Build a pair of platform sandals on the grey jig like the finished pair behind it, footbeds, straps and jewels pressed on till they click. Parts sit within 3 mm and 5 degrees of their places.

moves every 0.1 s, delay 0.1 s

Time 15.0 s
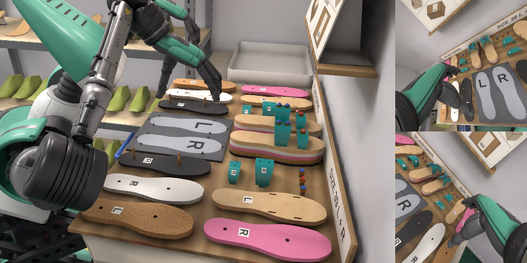C530 R494575419499600500600501508096t515488623i521606624m504606625r487607622l472604602e453574348 L483570498500600500400500492096t515512623i521394624m504394625r487393622l472396602e436571562

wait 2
Li501500500r500511501l500502501
Li502500500m501500500r500542494l502524507
Li502500500m502500500r502563467l506554496
Lr503550448l507561468
Ll505538455
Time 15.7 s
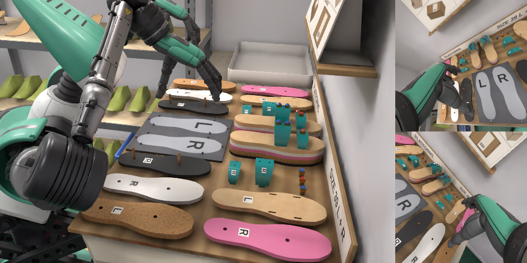C530 R494575419499600500600501508096t515488623i521606624m504606625r487607622l472604602e453574348 L483570498500600500400500492096t515512623i523395624m505394625r488438613l474424609e436571562

Ll501511465
Ll500500486
Lr500499495l501500495
Ll501499497
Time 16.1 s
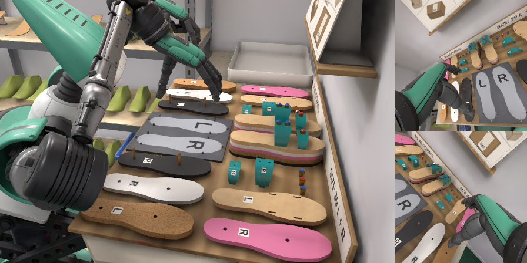C530 R494575419499600500600501508096t515488623i521606624m504606625r487607622l472604602e453574348 L483570498500600500400500492096t515512623i523394624m506394625r490460571l478462563e436571562

Ri501500500r500489501l500498501 Lr500500498l501500498
Ri502500500m501500500r500458494l502476507 Lr500500499l500499499
Ri502500500m502500500r502437467l506446496
Rm502500500r503450448l507439468
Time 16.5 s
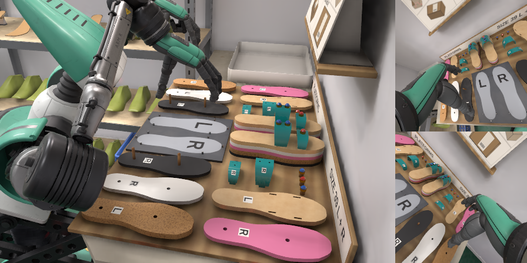C530 R494575419499600500600501508096t515488623i522605624m504606625r487589622l472597606e453574348 L483570498500600500400500492096t515512623i523394624m506394625r490460567l479462560e436571562

Rl505462455
Rl501489465
Rl500500486
Rr500501495l501500495
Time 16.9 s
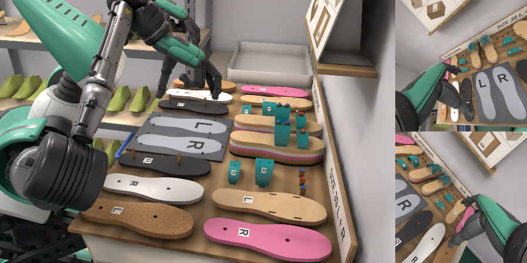C530 R494575419499600500600501508096t515488623i523606624m506606625r490539571l479538566e453574348 L483570498500600500400500492096t515512623i523394624m506394625r490460566l479461560e436571562

R498495500l501501497e507502503 L498495500e507501498
R496486500500500499500r500500498l501500498e516502507 L496486500500500499500e516500495
R496477500r500500499l500501499e519497510 L496477499e513491494
R498473499e511489509 L497473499500500499500e505482495
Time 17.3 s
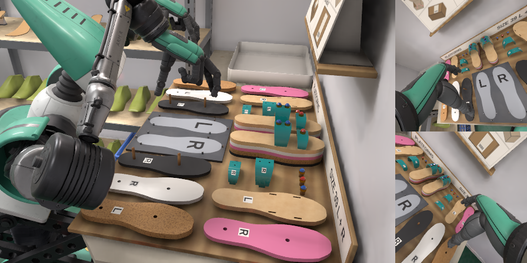C530 R494572419500600500600500508096t515488623i523606624m506606625r490540567l479538560e457574349 L483568498501600500400501492096t515512623i523394624m506394625r490460566l479461560e439571561

R499476499e503484506 L498476500e500480497
R502483500e499484502 L501483500e499483499
R504492501500500501500e497488499 L505492500500500501500e498487501
R505500501e499496499 L505500500500500502500
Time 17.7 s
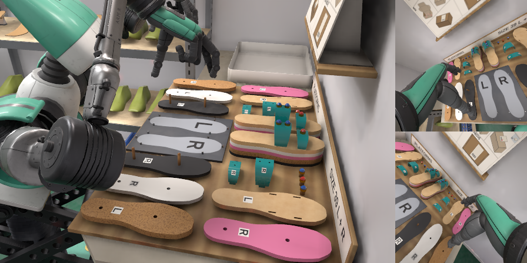C530 R493562419501600500600499508096t515488623i523606624m506606625r490540566l479539560e459568352 L482557498502600500400502492096t515512623i523394624m506394625r490460566l479461560e440563560

R503503500
hold
R500498500500500500500
hold
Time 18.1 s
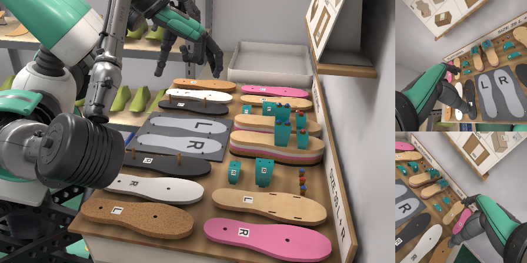C530 R495562419499600500600501508096t515488623i523606624m506606625r490540566l479539560e459567352 L483558498500600500400500492096t515512623i523394624m506394625r490460566l479461560e440562560

R497498501t500501500m500499500
R496500504e498496500
R495503507500498500500t500504501i500493501m500496500e495494498
R494507508500493500500t500507501m500495500e494499494
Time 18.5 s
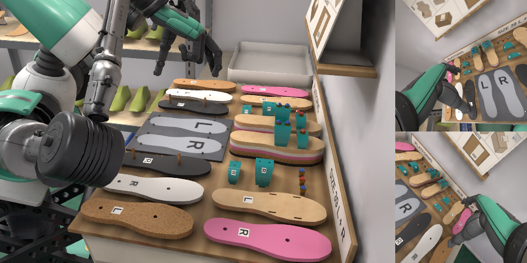C530 R494562420499600500600501508096t515488623i523606624m506606625r490540566l479539560e459567352 L483557498500600500400500492096t515512623i523394624m506394625r490460566l479461560e440562560

R493511508500487500500t500506501m500495500e490500490
R493512507500483500500t500503501m500499500e488502487 L500499500
R494512507500481499500t500509502i500495501m500496501r500500498l500500498e490505488
R494514508500481499500t500501500i501500500m500498500r500500499l500500499
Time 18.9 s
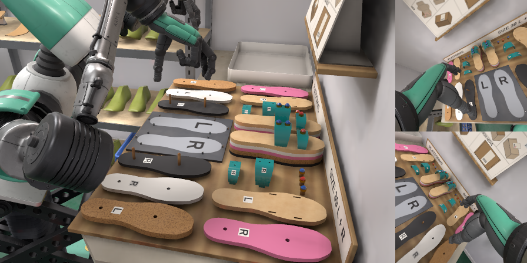C530 R491566423499600500597501524090t515495624i523598625m506601625r490540566l479539560e455566348 L483557498500600500400500492096t515512623i523394624m506394625r490460566l479461560e440562560

R493516509500481500500t500499499
R493517510500481500500r500500501l500500501
R492518510500481500500i500501500
R492519510501481500500t500499500
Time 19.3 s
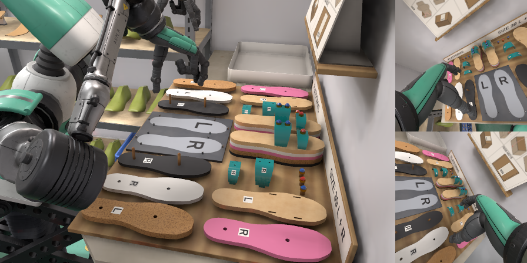C530 R488573427500600499587500550087t515496624i524598625m506598625r490540565l479539559e454571345 L483557498500600500400500492096t515512623i523394624m506394625r490460566l479461560e440562560

R491521511501480500500
R492522511500481500500
R492521511500481500500
R492521511500481500500
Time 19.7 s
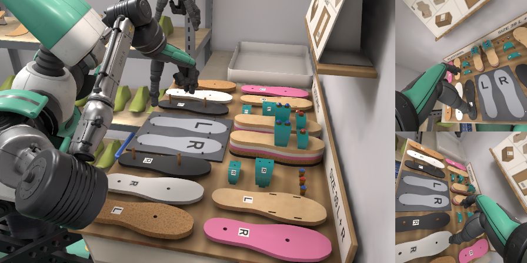C530 R485582431500600500569500572088t515495624i524599626m506599625r490540566l479539560e453578342 L483557498500600500400500492096t515512623i523394624m506394625r490460566l479461560e440562560

R493522510500481500500
R493522508500481500500
R494521508500481500500
R494521507500481500500
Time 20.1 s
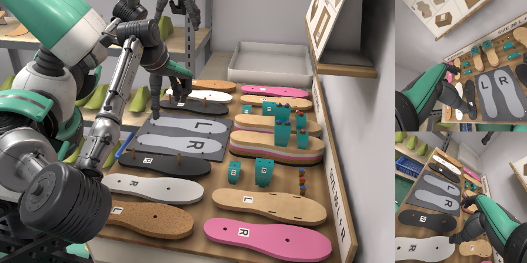C530 R482591436500600500546500589088t515495624i524599626m506599625r490540566l479539560e454583342 L483557498500600500400500492096t515512623i523394624m506394625r490460566l479461560e440562560

R495522507500483500500
R495524506500488500500
R495527506500492500500
R496531506
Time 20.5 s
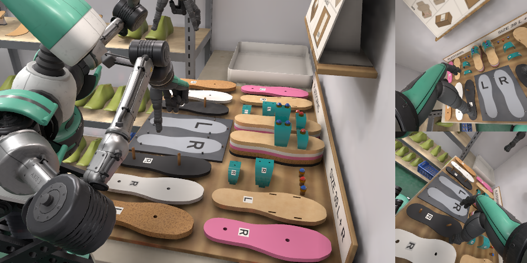C530 R479601439501600500523500597088t515495624i524599626m506599625r490540566l479539560e455589342 L483557498500600500400500492096t515512623i523394624m506394625r490460566l479461560e440562560

R497533505
R497534504
R498531502
R499524501e494505495
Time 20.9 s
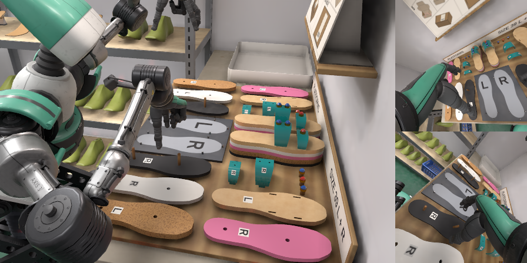C530 R478615441500600500520500598088t515495624i524599626m506599625r490540566l479539560e453594340 L483557498500600500400500492096t515512623i523394624m506394625r490460566l479461560e440562560

R500516500
hold
R500501500
hold
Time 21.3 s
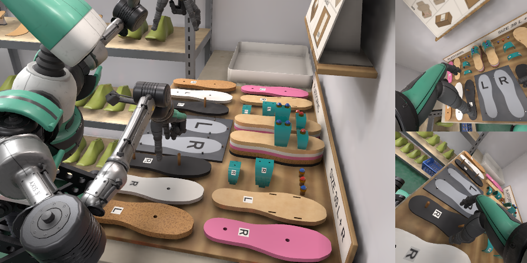C530 R478622441500600500520500598088t515495624i524599626m506599625r490540566l479539560e452596339 L483557498500600500400500492096t515512623i523394624m506394625r490460566l479461560e440562560

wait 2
R500502500
R500505500
R500509500500500501500
R500514500501500501500
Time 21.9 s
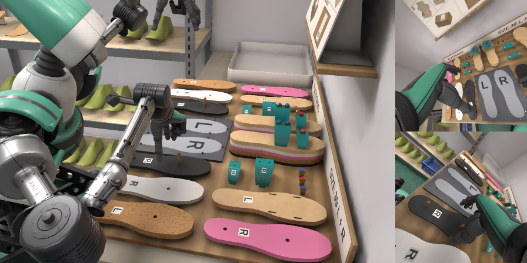C530 R478623441501600500520500598088t515495624i524599626m506599625r490540566l479539560e452596339 L483557498500600500400500492096t515512623i523394624m506394625r490460566l479461560e440562560

R500519500
R499521499
R500519499
R500516500500500501500t500503500i500498500m500497500
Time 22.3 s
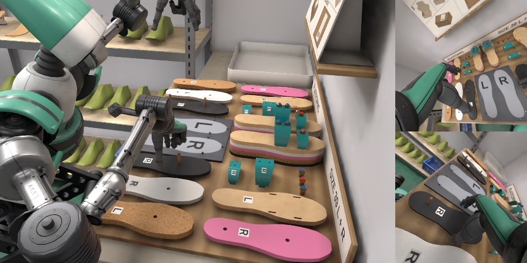C530 R478631441500600501520499598088t515495624i524599626m506599625r490540566l479539560e450599338 L483557498500600500400500492096t515512623i523394624m506394625r490460566l479461560e440562560

R500512500t500508500i500492500m500492500
R500507500t500512500i500489500m500488500
Rt500511500i500489500m500488500
Rt500499500i500489500m500502500
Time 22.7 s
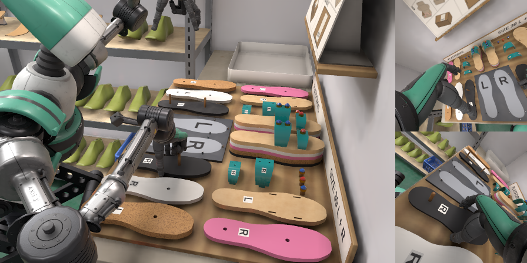C530 R478636441499600501520499598075t515502624i524591626m506593625r490540566l479539560e449601338 L483557498500600500400500492096t515512623i523394624m506394625r490460566l479461560e440562560

Rt500504500i500501500m500499500
Rt500510501i499501500m500498500r500500498l500500498
Rt501516500i499499500m500494499r500500497l501500497
Rt501513500i499496500
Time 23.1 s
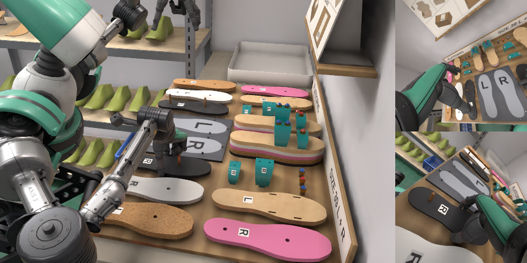C530 R478636441499600501520499598072t515503624i524589626m506592625r490540566l479539559e449601338 L483557498500600500400500492096t515512623i523394624m506394625r490460566l479461560e440562560

Ri500494500m500493499r500500497l501501497
Rm500492500r500500497
Rt500510500r500500497l500500498
Rr500500497l500500498
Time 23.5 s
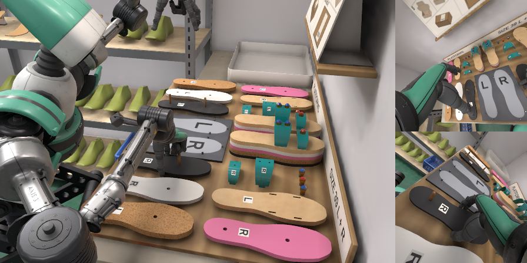C530 R478636441499600501520499598068t515506624i524588625m506591625r490540561l479540555e449601338 L483557498500600500400500492096t515512623i523394624m506394625r490460566l479461560e440562560

hold
Rt500512500i500494500m500493500r500501497l500501498
hold
hold
R500494500m500493499r499501499l500501499 L503500501t500495501i500507501m500505500
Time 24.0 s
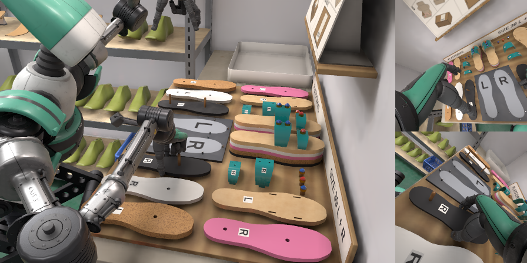C530 R478636441499600501520499598065t515507625i524586625m506589626r491541558l479540552e449601338 L483557498500600500400500492096t515512623i523394624m506394625r490460566l479461560e440562560

R500488502 L506500502500501500500e496499503
R502480507 L506502503500507500500t500496501m500505500e491500507
R503476513r500501499l500501499 L504504503500513499500t500496501m500501500e487502511
R505479520 L505508503500516499500t500488502i500505501m500505500r500500498l500500498e487505512
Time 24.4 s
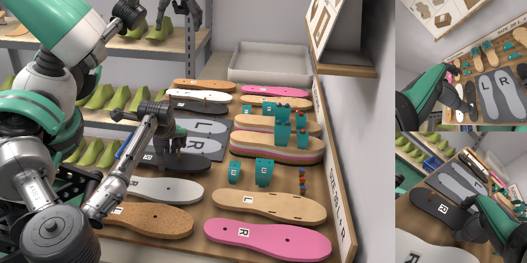C530 R478632442499600501520499598064t515508625i524585625m506588625r490542557l478541552e451600339 L485558498500600500400500496092t515507624i523401625m506399625r490460566l479461560e439562561

R507485525500500499500 L506509503500518500500t500498500i500501500m500501500r500500499l500500499
R508492528t500512499i499495500m500493499r500501499 L507512503500519500500t500493501i500504501m500505500r500500499l500500499
R509496529 L508512503499519500500t500505499i501497500m501500500r500500501l500500501
R509499529e522497525 L508514504499518500500
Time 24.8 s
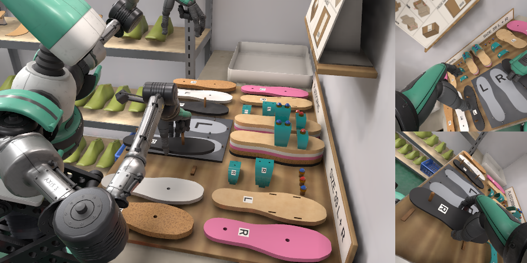C530 R481626452499600501520499598063t515508625i524585626m506588625r490543556l478542551e461599348 L488562499500600501402500522083t515501625i523404626m506402625r490460565l479461559e435566566

R509500529500501499500 L508515504499518500500
R508503528 L508516505500519500500m500499500
R507505527500500499500 L508516506500519500500e494513508
R505508519 L507516507500519500500
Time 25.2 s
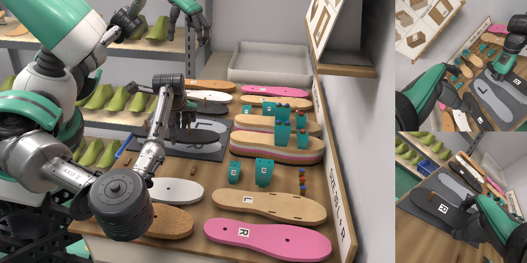C530 R485626464500600500521500598062t515509624i523585626m506587625r490543555l478542551e470598359 L491568501500600500412500548088t515505625i524401626m507402625r490460566l479461560e435573569

R503508511 L506515508500519499500
R501506504 L505516509499519500500
L505516510499518500500
L504516511500518500500
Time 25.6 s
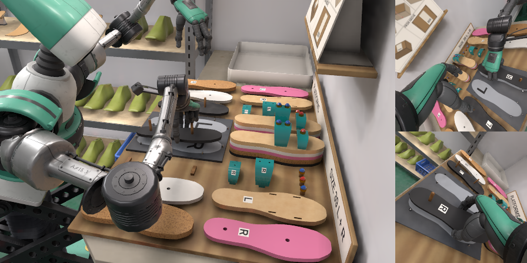C530 R486630470500600500521500598061t515510624i523585626m506587625r490543555l478542551e472599364 L494575505500600499429501570088t515505625i524401626m507401625r490460566l479461560e433578571

L503516512500519500500
L503516514500519500500
L502516515500519500500
L501516516500519500500
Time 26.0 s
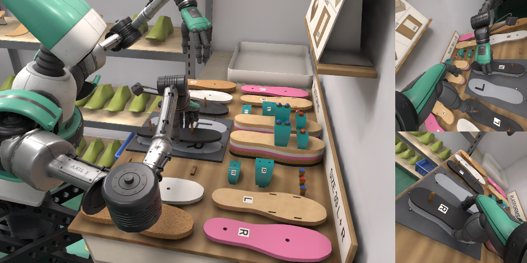C530 R486630470500600500521500598061t515510624i523584626m506587625r490543555l478542551e472599364 L496582510500600499451501587088t515505625i524401626m507401625r490460566l479461560e432583572

L501516516500519500500
L500516517500519500500e499505501
L500517517500519500500
L499517516501518500500
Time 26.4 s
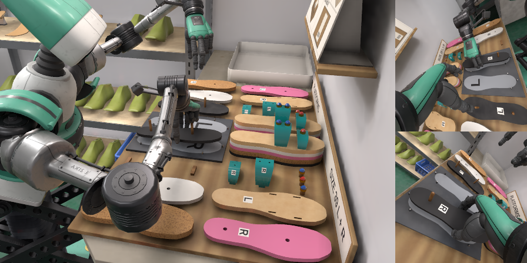C530 R486630470500600500521500598061t515510624i523584626m506587625r490543555l478542551e472599364 L497589517500600499477501597088t515505625i524401626m507401625r490460566l479461560e432586573

L499518515501518500500
L500519514500519500500
L500520513500519500500
L499521511500515500500
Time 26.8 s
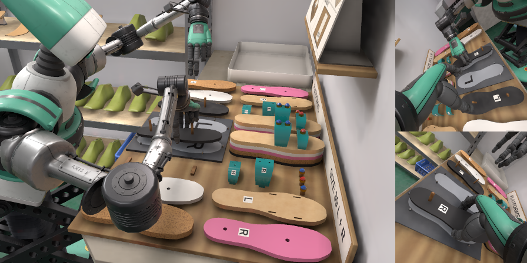C530 R486630470500600500521500598061t515510624i523584626m506587625r490543555l478542551e472599364 L497597523500600499504501600088t515505625i524401626m507401625r490460566l479461560e433589572

L499523509500510500500
L499527509501505500500
L499531508501502500500
L499533506e490506505
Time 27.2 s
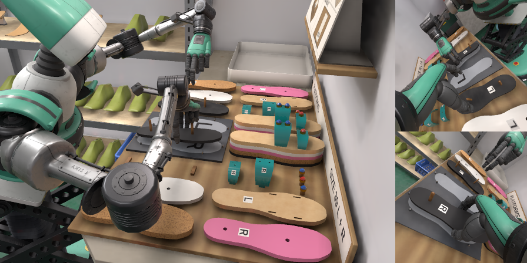C530 R486630470500600500521500598061t515510624i523584626m506587625r490543555l478542551e472599364 L496607528500600499520501598088t515505625i524401626m507401625r490460566l479461560e433593573

L500532503
L500525502
L499518501
L499508500
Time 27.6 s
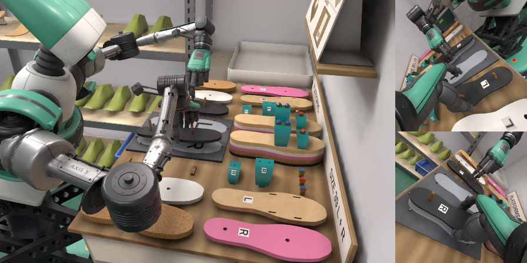C530 R486630470500600500521500598061t515510624i523584626m506587625r490543555l478542551e472599364 L497620529500600499521501598088t515505625i524401626m507401625r490460566l479461560e429596574

hold
hold
hold
L500500500
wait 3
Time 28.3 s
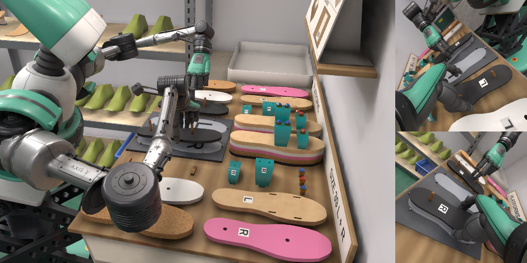C530 R486630470500600500521500598061t515510624i523584626m506587625r490543555l478542551e472599364 L496622530500600499521501598088t515505625i524401626m507401625r490460566l479461560e429596575

Rt499509500i501495500m500494500
hold
L499498499
hold
hold
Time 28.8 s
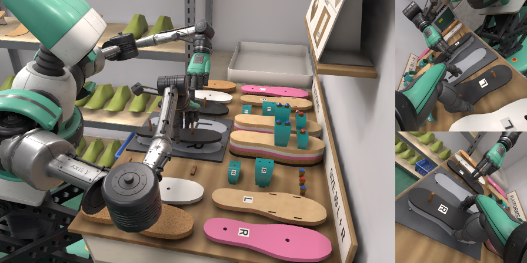C530 R486630470500600500521500598061t514509625i525584626m506587625r490543555l478542551e472599364 L496622529500600499521501598088t515505625i524401626m507401625r490460566l479461560e429596575

Rt501511499
hold
L500500500
R500501500 L500502500
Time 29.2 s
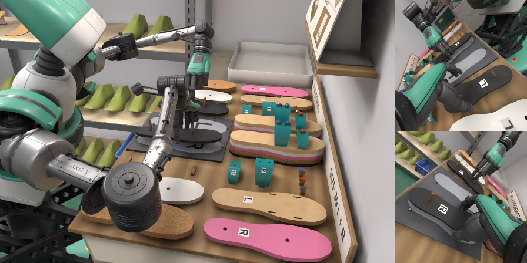C530 R486630470500600500521500598061t514509624i525584626m506587625r490543555l478542551e472599364 L496622529500600499521501598088t515505625i524401626m507401625r490460566l479461560e429596575

R500503500500500501500 L500504500
R500507501499501502500 L501508501
R500510501499501503500 L501512501
R500511500 L501517501
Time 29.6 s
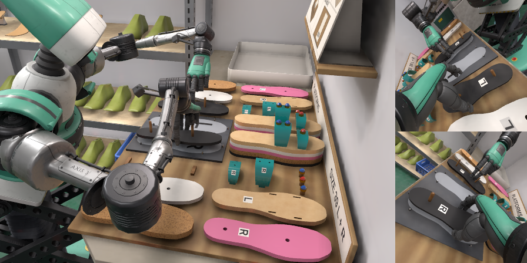C530 R486632470498600499521501598061t514510624i525584626m506587625r490543555l478542551e472600364 L497625530500600499521501598088t515505625i524401626m507401625r490460566l479461560e428597575

R500509500 L501519501
R500507500t502510500i499496500 L500517500
R499504500 L500515500t500498500i500501500m500503500
R499502500 L500510500t500492500i500507500m500508500
